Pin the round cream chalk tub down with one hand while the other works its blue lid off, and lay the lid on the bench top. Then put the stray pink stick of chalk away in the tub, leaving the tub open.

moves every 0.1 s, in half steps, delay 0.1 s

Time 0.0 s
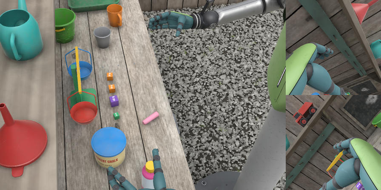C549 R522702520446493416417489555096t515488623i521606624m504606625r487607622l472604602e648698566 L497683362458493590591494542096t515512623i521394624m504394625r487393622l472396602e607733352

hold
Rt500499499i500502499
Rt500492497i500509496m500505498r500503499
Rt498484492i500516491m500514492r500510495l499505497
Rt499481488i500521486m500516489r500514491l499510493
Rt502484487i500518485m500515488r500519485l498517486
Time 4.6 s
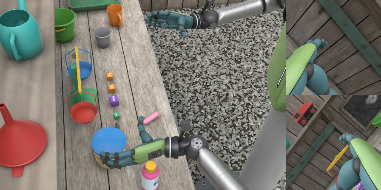C549 R522702520446493416417489555096t515464606i521630607m504630608r487631605l469624584e648698566 L485709402422508562562499579096t516536606i521370607m504370608r487369604l469376585e591716328

L484566571494480498500
L485570565494482498500
L485574555496486498500
L488576545498492500500
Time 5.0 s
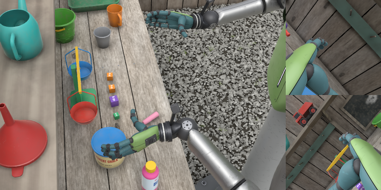C549 R522702520446493416417489555096t515464606i521630607m504630608r487631605l469624584e648698566 L481723417414513549549503587096t516536606i521370607m504370608r487369604l469376585e588731352

L491568533498496500500
L494552520
L497532510
L500514502
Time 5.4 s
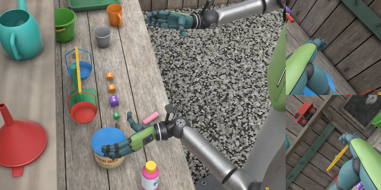C549 R522702520446493416417489555096t515464606i521630607m504630608r487631605l469624584e648698566 L478737425412513545546504589096t516536606i521370607m504370608r487369604l469376585e588734363

hold
hold
hold
L488516499
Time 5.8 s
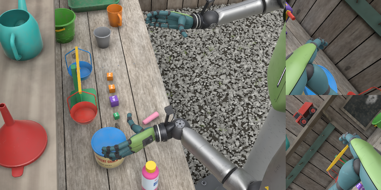C549 R522702520446493416417489555096t515464606i521630607m504630608r487631605l469624584e648698566 L478739425412514545546504589096t516536606i521370607m504370608r487369604l469376585e588734364

L478536500e483496509
L482554501e485498511
L494570500e495502514
L500578500e499504518
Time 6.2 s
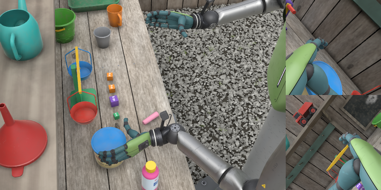C549 R522702520446493416417489555096t515464606i521630607m504630608r487631605l469624584e648698566 L475748425412513545546504589096t516536606i521370607m504370608r487369604l469376585e586734365

L500576500t499498503i500503503m500503503r500503503l501503504e496502520
L500566500t499496505i500505505m500505505r500505505e494502520
L500552500t500493506i500507506m500508506r500507506l502505505e493500517
L494538500t500489508i500511509m500511509r500511508l501508507
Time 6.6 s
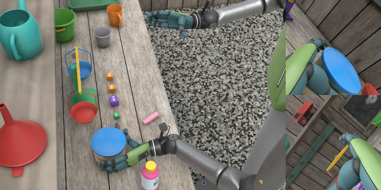C549 R522702520446493416417489555096t515464606i521630607m504630608r487631605l469624584e648698566 L475763425412513545546504589096t515533610i521374610m504373612r487373608l471380589e585734369

L490526497t500490507i500512509m500512509r500512509l501505505
L490514501t500492505i500506504m500506504r500505504l500505504
L492506503t500495503i500505503m500505502r500505503
L492500505t500499501
